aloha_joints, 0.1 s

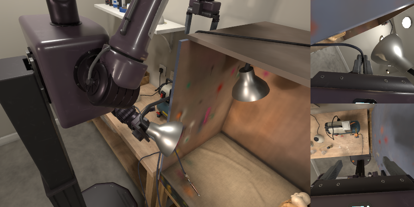R joints 151 0 -140 70 -80 72 137, 514 -91 660, 0 0 -100, 0 -100 0, 110. L joints 28 15 -95 112 11 -8 90, 209 -281 391, 10 -99 3, -43 -2 90, 5. Torso joints 906. Camera -73 -554 850, 52 61 -60, 79 -61 7
[0.496, 0.270, -1.657, 1.963, 0.193, -0.138, 1.573, 0.05, 2.643, -0.009, -2.443, 1.221, -1.403, 1.256, 2.384, 1.00, 0.906]

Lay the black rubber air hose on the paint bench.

[0.545, 0.402, -1.642, 2.058, 0.107, -0.063, 1.636, 0.00, 2.643, -0.008, -2.442, 1.222, -1.403, 1.256, 2.384, 1.00, 0.906]
